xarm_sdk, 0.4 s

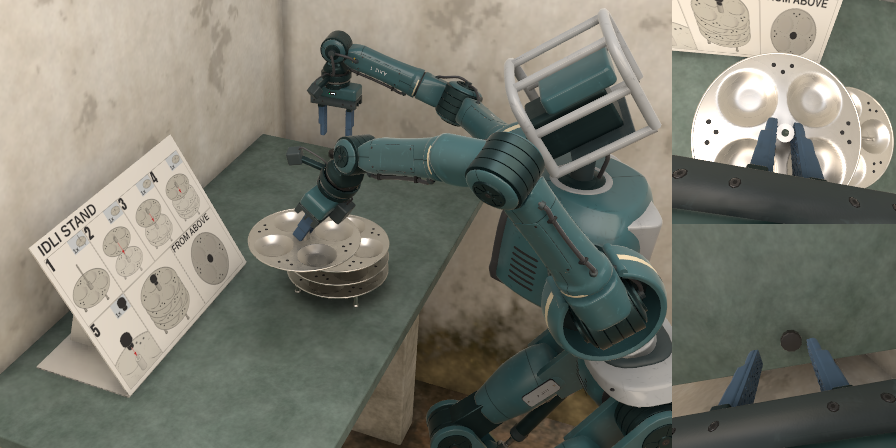R 366 -657 89, 0 2 -100, 88 -47 -1, 52. L 484 -74 203, 39 -32 -86, -62 -78 0, 17. Base. Camera 572 1268 1090, -9 -83 -55, -99 11 0
right.set_servo_cartesian([366.5, -656.8, 89.1, -179.7, -1.1, 62.0])
right.set_gripper_position(403)
left.set_servo_cartesian([483.6, -73.8, 203.4, 179.8, -30.3, -38.5])
left.set_gripper_position(129)
base.move(0.0, 0.0, 0.0)

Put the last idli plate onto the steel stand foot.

right.set_servo_cartesian([367.8, -666.3, 86.4, -180.2, 0.3, 61.8])
left.set_servo_cartesian([483.6, -73.6, 203.6, 179.8, -30.4, -38.5])
left.set_gripper_position(0)
base.move(0.0, -0.1, 0.0)
